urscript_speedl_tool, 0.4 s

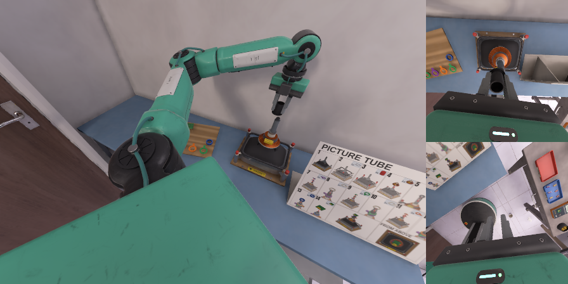R 492 305 -124, 1 100 0, 65 0 -76, 18. L 258 321 477, -1 100 0, 80 1 -59, 27. Base. Head 59 47. Camera 643, 0 73 68, 100 0 0

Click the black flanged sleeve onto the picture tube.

speedl(in_tool([-0.001, -0.001, -0.001, 0.00, 0.00, 0.00]), a=5) # right
rq_move(213) # right
speedl(in_tool([0.004, 0.020, 0.030, 0.00, 0.00, 0.00]), a=5) # left
rq_move(252) # left
set_base([0.000, 0.000, 0.000])
set_head([0.00, 0.00])
